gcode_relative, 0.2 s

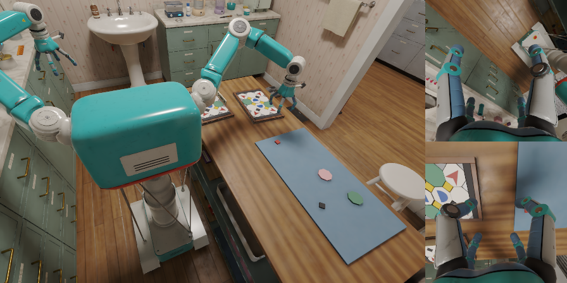R 4 -681 153, -1 0 -100, -64 77 0, 84, tips 0 -49 123, 49 0 123, 0 49 123, -49 0 123. L 498 282 274, 0 0 -100, 0 -100 0, 126, tips 0 73 123, 73 0 123, 0 -73 123, -73 0 123. Base. Camera -598 10 768, 60 -32 -74, -41 -91 6

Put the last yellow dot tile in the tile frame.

T1 G91 G1 X-13.6 Y0.1 Z1.0 A-0.1 B-0.6 C0.0 S84.6
